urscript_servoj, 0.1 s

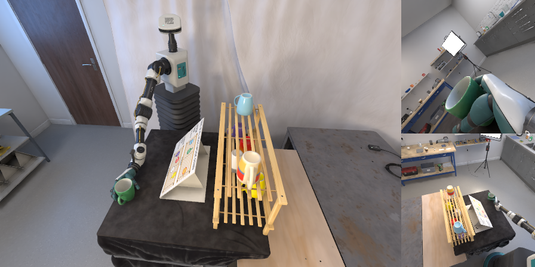R joints 27 46 37 110 22 20, 492 -783 59, 94 -33 -10, -33 -94 1, 96, tips 15 -12 123, 21 102 125, 4 104 125, -13 105 121, -27 101 104. Torso joints 431. Base. Camera 1139 -893 856, -55 55 -63, 72 69 -2
servoj([0.4677, 0.8035, 0.6545, 1.9269, 0.3823, 0.3495])
rq_move(0)
set_thumb([0.015, -0.012, 0.123])
set_index([0.021, 0.102, 0.125])
set_middle([0.004, 0.104, 0.125])
set_ring([-0.013, 0.105, 0.121])
set_little([-0.027, 0.101, 0.104])
set_torso([0.431])
set_base([0.000, 0.000, 0.0000])

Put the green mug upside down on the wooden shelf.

set_thumb([0.015, -0.010, 0.124])
set_index([0.021, 0.106, 0.124])
set_middle([0.004, 0.099, 0.125])
set_ring([-0.013, 0.099, 0.121])
set_little([-0.027, 0.096, 0.106])
set_base([0.000, 0.000, 0.0002])
